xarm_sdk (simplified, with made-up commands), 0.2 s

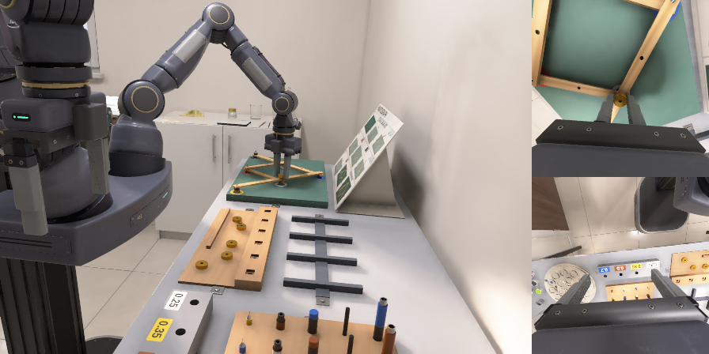R 268 -420 255, 0 0 -100, 0 100 0, 110. L 442 366 59, 0 0 -100, 87 -49 0, 24. Base. Camera 543 -799 430, -12 94 -31, 99 14 4
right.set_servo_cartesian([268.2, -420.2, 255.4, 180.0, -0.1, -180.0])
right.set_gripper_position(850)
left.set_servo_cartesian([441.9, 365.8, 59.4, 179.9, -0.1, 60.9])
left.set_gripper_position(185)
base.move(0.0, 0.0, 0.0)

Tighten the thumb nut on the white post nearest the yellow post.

right.set_servo_cartesian([268.3, -420.3, 255.3, 180.0, -0.1, -180.0])
left.set_servo_cartesian([441.8, 365.8, 59.7, 179.9, 0.0, 51.4])
left.set_gripper_position(301)
base.move(0.1, -0.2, 0.0)
